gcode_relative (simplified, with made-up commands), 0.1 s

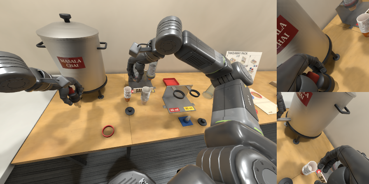R 456 -237 245, 0 1 -100, 99 16 0, 24, tips 15 27 124, 24 66 126, 6 66 125, -10 40 67, -21 39 59. L 534 30 163, 0 0 -100, -81 58 0, 48, tips 15 -15 124, 24 -78 125, 6 -78 125, -10 -39 65, -21 -39 59. Head -32 36. Camera 155 -47 499, 58 -42 -70, -51 -85 9

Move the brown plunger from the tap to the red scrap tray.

T1 G91 G1 X0.0 Y0.0 Z0.0 A0.0 B0.0 C0.0 S23.8
T2 G91 G1 X0.0 Y0.0 Z0.0 A0.1 B0.0 C-8.6 S47.9
